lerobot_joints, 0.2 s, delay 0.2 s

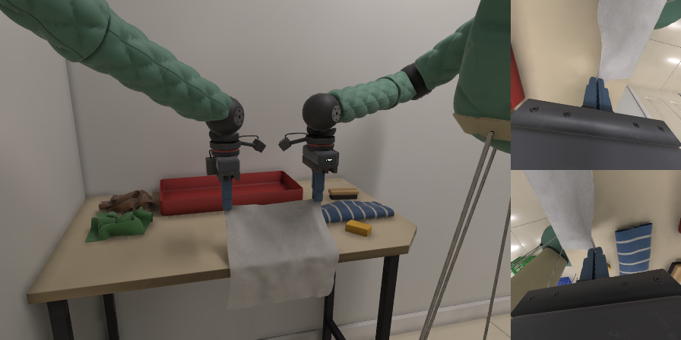R joints 62 28 -98 122 57 -86 35, 484 36 107, 0 0 -100, 88 -47 0, 2. L joints 83 52 -119 119 68 -63 -44, 590 238 106, 0 0 -100, -88 47 0, 2. Torso joints 865. Base. Camera -55 697 417, 73 -62 -28, -65 -76 0
{"right_j1.pos": 61.6, "right_j2.pos": 27.8, "right_j3.pos": -98.0, "right_j4.pos": 121.7, "right_j5.pos": 57.1, "right_j6.pos": -86.0, "right_j7.pos": 34.7, "right_grip.pos": 2, "left_j1.pos": 83.4, "left_j2.pos": 52.0, "left_j3.pos": -118.6, "left_j4.pos": 119.4, "left_j5.pos": 67.9, "left_j6.pos": -63.3, "left_j7.pos": -44.1, "left_grip.pos": 2, "t1.pos": 865.0, "forward.pos": 0.0, "left.pos": 0.0, "turn_left.pos": 0.0}

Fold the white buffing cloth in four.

{"right_j1.pos": 61.6, "right_j2.pos": 27.8, "right_j3.pos": -98.0, "right_j4.pos": 121.7, "right_j5.pos": 57.1, "right_j6.pos": -86.1, "right_j7.pos": 34.7, "right_grip.pos": 0, "left_j1.pos": 83.4, "left_j2.pos": 52.0, "left_j3.pos": -118.6, "left_j4.pos": 119.4, "left_j5.pos": 67.9, "left_j6.pos": -63.3, "left_j7.pos": -44.1, "left_grip.pos": 0, "t1.pos": 865.0, "forward.pos": 0.0, "left.pos": 0.0, "turn_left.pos": 0.0}
